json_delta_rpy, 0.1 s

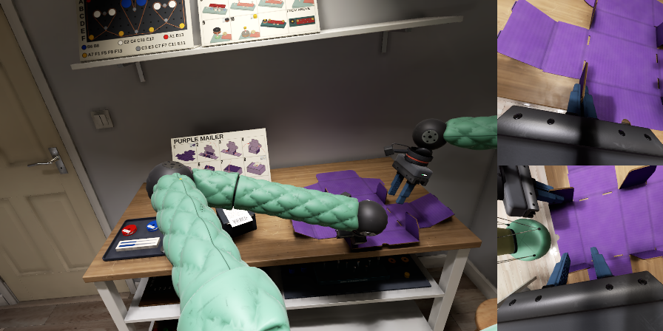R 734 -104 146, -4 34 -94, 99 12 0, 40. L 680 52 46, 62 7 -78, 11 -99 0, 2. Base. Camera -25 245 675, 88 12 -45, 8 -99 -11

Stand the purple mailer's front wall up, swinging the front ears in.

{"left": {"position": {"x": 3.6, "y": 0.2, "z": 2.3}, "rotation": {"roll": -0.4, "pitch": 4.0, "yaw": 0.0}, "grip": 0.00}}
